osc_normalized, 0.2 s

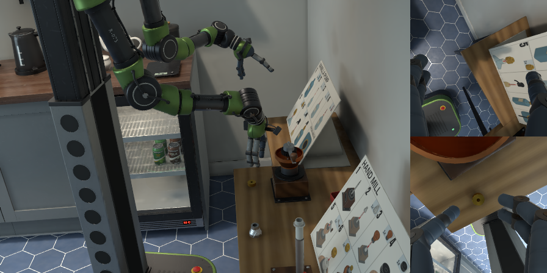R 457 40 114, -2 -8 -100, -23 -97 8, 51, tips 0 -34 145, 12 34 146, -12 34 147. L 393 570 228, 38 18 -91, 88 -37 30, 126, tips 0 75 145, 12 -74 147, -12 -74 147. Base. Camera 669 -1432 974, -23 86 -45, 97 20 -10

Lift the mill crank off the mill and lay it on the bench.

[0.136, -0.017, 0.173, 0.015, -0.008, -0.226, 0.19, 0.000, 0.000, 0.000, 0.000, 0.000, 0.000, 0.000, 0.000, 0.000, 0.000, 0.000, 0.000, 0.000, 0.000, 0.000, -1.00, 0.000, 0.000, 0.000, 0.000, 0.000, 0.000, 0.000, 0.000, 0.000, 0.000, 0.000, 0.000]
